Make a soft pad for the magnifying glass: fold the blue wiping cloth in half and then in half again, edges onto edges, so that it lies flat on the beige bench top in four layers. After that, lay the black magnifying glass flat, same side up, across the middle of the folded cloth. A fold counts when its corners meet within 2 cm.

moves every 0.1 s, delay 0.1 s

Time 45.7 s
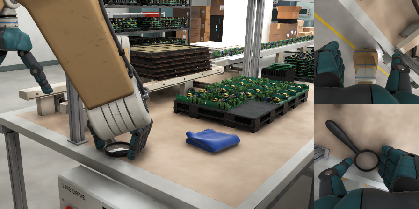C516 R475596467501600499596499472085t500442680i543553684m514553684r486553684l457553684e485544386 L393562495500600500600500508157t500597680i543407683m514407683r486407683l457407683e364509418

Ri500495500m500495500r500495500l500495500
Ri500495500m500495500r500500499l500495500
Ri500495500m500495500r500501500l500495500
Ri500495500m500495500l500495500
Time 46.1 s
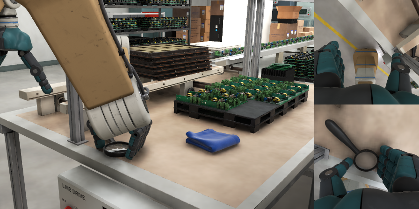C516 R475596467501600499596499472080t500441680i543548684m514548684r486548684l457548684e485544386 L393562494500600500600500508157t500597680i543407683m514407683r486407683l457407683e364509417

Rt500501500i500495500m500495500l500495500
Ri500495500m500495500l500495500
Ri500495500m500495500l500495500
Rt500501500i500495500m500495500l500495500
Ri500495500m500495500l500495500
Ri500495500m500495500l500495500
Rt500501501i500495500m500495500l500495500
Ri500495500m500495500l500495500
Ri500495500m500495500l500495500
Ri500494500m500494500l500494500
hold
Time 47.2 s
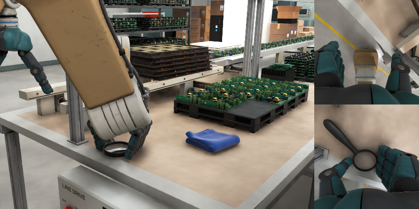C516 R476596467502600499596498472079t500439680i543544684m514544684r486544684l457544684e485544386 L393562495500600500600500508157t500597680i543407683m514407683r486407683l457407683e364509418

R500503498t500501500
R500502498
R500501498
Ri500499499m500499499r500499499l500499499
R499500498t500510500i500496499m500496499r500496499l500496499
Rt500519499i500492499m500492499r500492499l500492499
R500499498t500526498i500490499m500490499r500490499l500490499
R501497498
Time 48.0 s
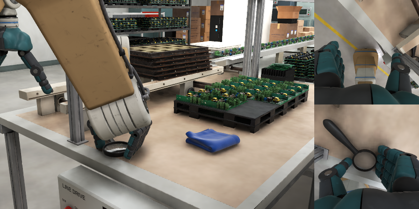C516 R475596467502600499596498471076t500441680i543542684m514542684r486542684l457542684e484544386 L393562495500600500600500508157t500597680i543407683m514407683r486407683l457407683e364509417

R501495498t500526497i500490498m500490498r500490498l500490498
R499492499m500489498
R499489499i500489498r500489498
R503486499
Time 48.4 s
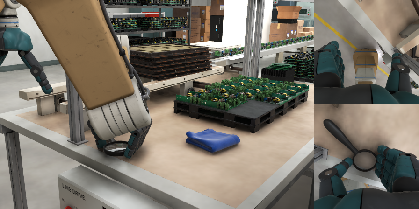C516 R476594467503600499596497471075t500442680i543542684m514542684r486542684l457542684e485543386 L393562495500600500600500508157t500597680i543407683m514407683r486407683l457407683e364510417

R507482498
R510479498
R510479498
R509481498
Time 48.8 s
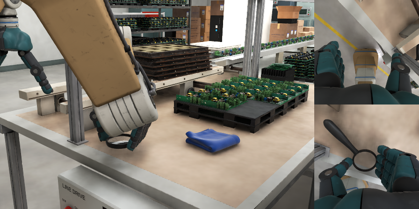C516 R480586466503600499596497471075t500442680i543542684m514542684r486542684l457542684e490541387 L393562495500600500600500508157t500597680i543407683m514407683r486407683l457407683e364510417

R507484498
R504490499
hold
hold
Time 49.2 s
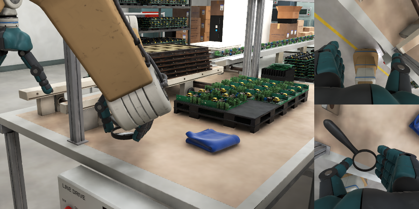C516 R482582466503600499596497471075t500442680i543542684m514542684r486542684l457542684e493539388 L393562495500600500600500508157t500597680i543407683m514407683r486407683l457407683e364510417

hold
R509494495500501500500
R520491492500503500500
R528490491500505500500
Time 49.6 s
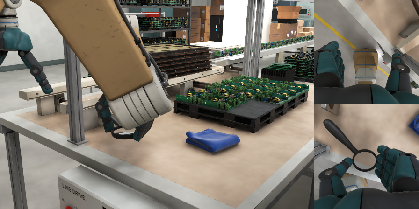C516 R486581465503600499595496469075t500442680i543542684m514542684r486542684l457542684e498538387 L393562495500600500600500508157t500597680i543407683m514407683r486407683l457407683e364510417

R532491494501506500500
R536494498501508500500
R540496501500510500500
R541497504500512500500
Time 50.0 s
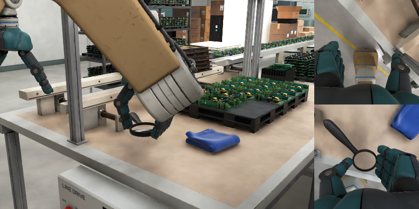C516 R499579464503600499592497460075t500442680i543542684m514542684r486542684l457542684e510530384 L393562494500600500600500508157t500597680i543407683m514407683r486407683l457407683e364510417

R541498505500512500500
R541498504500512500500
R542498504501511499500
R542498504501511499500
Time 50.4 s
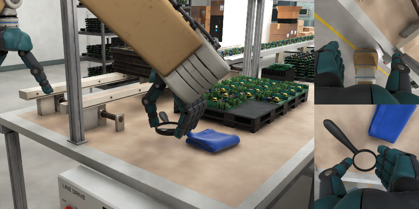C516 R520580467502600498582497443075t500442680i543542684m514542684r486542684l457542684e519522385 L393562495500600500600500508157t500597680i543407683m514407683r486407683l457407683e364510417

R541498503501512499500
R541497504501512499500
R538498504501511499500
R530502502501508499500
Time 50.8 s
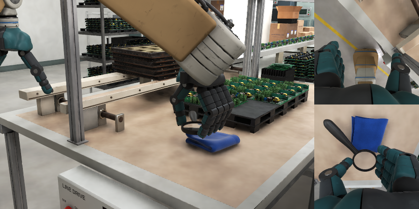C516 R538580469502600497570497429075t500442680i543542684m514542684r486542684l457542684e523515388 L393562495500600500600500508157t500597680i543407683m514407683r486407683l457407683e364510417

R519505501501505499500
R509508500500503499500
R503509499
R500510499
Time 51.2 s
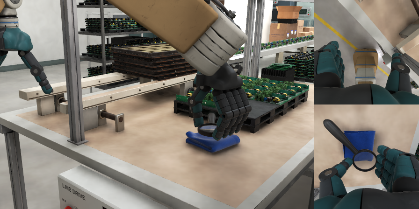C516 R544584470501600497567497425075t500442680i543542684m514542684r486542684l457542684e522514390 L393562495500600500600500508157t500597680i543407683m514407683r486407683l457407683e364510417

R499510498501500499500
R498510498
R499508498
R499503499
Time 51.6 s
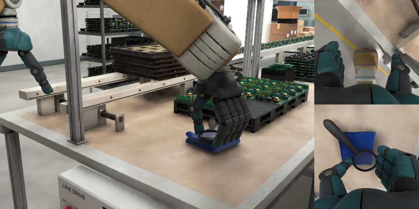C516 R544590469502600497567497425075t500442680i543542684m514542684r486542684l457542684e520516390 L393562495500600500600500508157t500597680i543407683m514407683r486407683l457407683e364510417

R499499499
hold
hold
hold
hold
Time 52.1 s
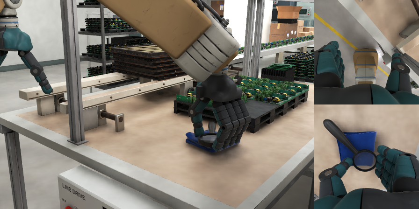C516 R544590470502600497567497425075t500442680i543542684m514542684r486542684l457542684e520517390 L393562495500600500600500508157t500597680i543407683m514407683r486407683l457407683e364510417

hold
R499496498
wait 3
R499499499
R499500499l500489498
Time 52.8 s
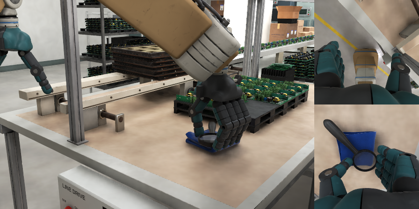C516 R544590470502600497567497425075t500442680i543542684m514542684r486542684l457542684e520517390 L393562495500600500600500508157t500597680i543407683m514407683r486407683l457407683e364510417

Rt500519499i500495499m500495499r500495499l500495499
Rt500506500i500507500m500507500r500507500l500507500
Rt500498501i500515500m500514500r500514500l500515500
Rt500496501i500514500m500515500r500515500l500514500
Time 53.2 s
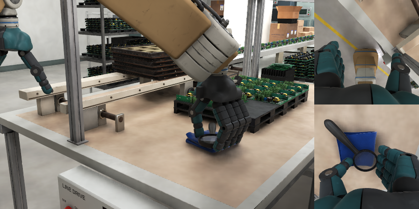C516 R544590470502600498567497426080t500443680i543549684m514549684r486549684l457549684e520517390 L393562495500600500600500508157t500597680i543407683m514407683r486407683l457407683e364510417

Ri500509500r500512500
Rt500497500m500504500r500505500
Rr500501500l500501500
R499496498t500496500i500503500m500503500r500503500l500503500
R499490498
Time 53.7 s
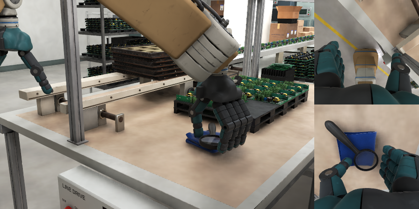C516 R544590470502600498567497425093t500439681i543558684m514558684r486558684l457558684e520517390 L393562495500600500600500508157t500597680i543407683m514407683r486407683l457407683e364510417

R499482498
R498477499
R497477498
R492478496
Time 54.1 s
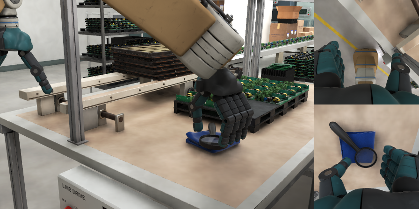C516 R544584470503600498567497425099t500436681i543561684m514561684r486561684l457561684e523514389 L393562495500600500600500508157t500597680i543407683m514407683r486407683l457407683e364510417

R485477493
R476478489
R469478487
R465479485
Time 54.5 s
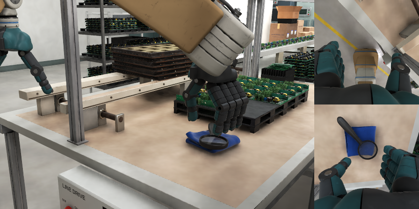C516 R536575467503600498566497425099t500436681i543561684m514561684r486561684l457561684e526514384 L393562495500600500600500508157t500597680i543407683m514407683r486407683l457407683e364510417

R463480485
R464480485
R466480486
R473483489
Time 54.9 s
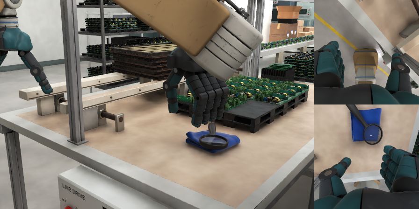C516 R520566460504600499566497425099t500436681i543561684m514561684r486561684l457561684e527514380 L393562495500600500600500508157t500597680i543407683m514407683r486407683l457407683e364510417

R480488492
R489494495
hold
R499498499
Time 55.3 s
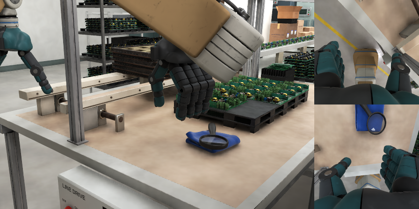C516 R515563459503600498566497425099t500436681i543561684m514561684r486561684l457561684e527515380 L393562495500600500600500508157t500597680i543407683m514407683r486407683l457407683e364510417

hold
hold
hold
hold
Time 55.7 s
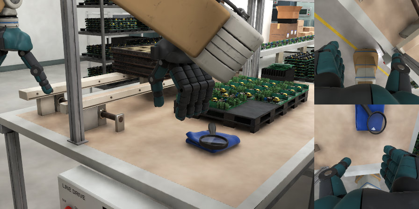C516 R515563459502600498566497425099t500436681i543561684m514561684r486561684l457561684e527515380 L393562495500600500600500508157t500597680i543407683m514407683r486407683l457407683e364510417

hold
hold
hold
hold
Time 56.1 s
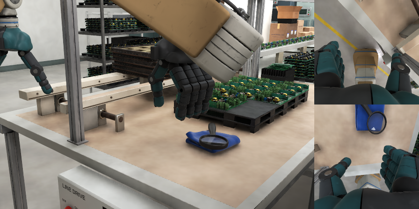C516 R515563459502600498566497425099t500436681i543561684m514561684r486561684l457561684e527515380 L393562495500600500600500508157t500597680i543407683m514407683r486407683l457407683e364510417

hold
hold
hold
hold
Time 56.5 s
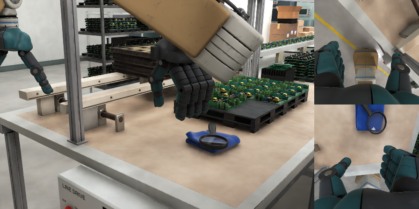C516 R515563459502600498566497425099t500436681i543561684m514561684r486561684l457561684e527515380 L393562495500600500600500508157t500597680i543407683m514407683r486407683l457407683e364510417

done
